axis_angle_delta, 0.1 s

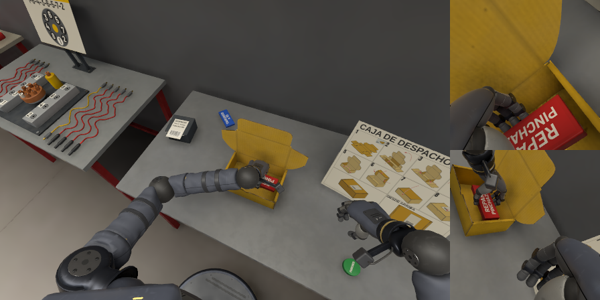R 470 -291 1053, 0 0 -100, 76 64 0, 27, tips 15 25 124, 21 68 126, 4 67 125, -13 68 121, -28 70 109. L 589 -1 871, -1 0 -100, -100 0 1, 51, tips 15 -14 124, 21 -81 125, 4 -81 125, -13 -81 121, -28 -77 109. Base. Camera 196 -112 1702, 46 31 -83, 45 -89 -8

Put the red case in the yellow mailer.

right position: 0.0 0.1 0.0; gripper: 2.7; thumb: 0.0 0.0 0.0; index: 0.0 0.0 0.0; middle: 0.0 0.0 0.0; ring: 0.0 -0.1 0.0; little: 0.0 0.0 0.0
left position: 0.3 0.1 -3.8; rotation: -0.62 -0.63 -0.46 0.3; gripper: 3.7; thumb: 0.0 -1.4 -0.2; index: 0.0 0.8 -0.1; middle: 0.0 0.4 -0.1; ring: 0.0 0.2 0.0; little: 0.0 0.0 0.0
base: 0.0 0.0 0.0
